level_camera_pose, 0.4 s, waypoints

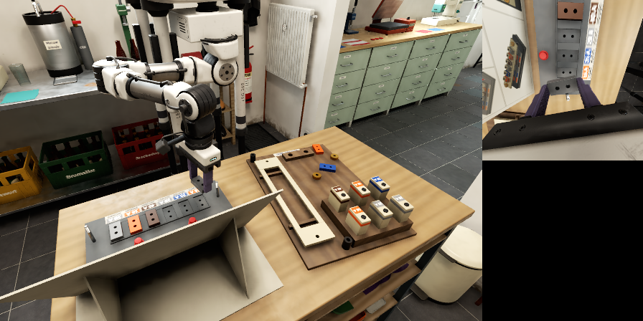R -113 447 512, -8 100 1, -67 -6 74, 53. Base. Camera 579, -1 60 80, 100 1 0
R472612378492600501433494574053 B500500500

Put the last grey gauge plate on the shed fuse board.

R452619372490600502451494587043
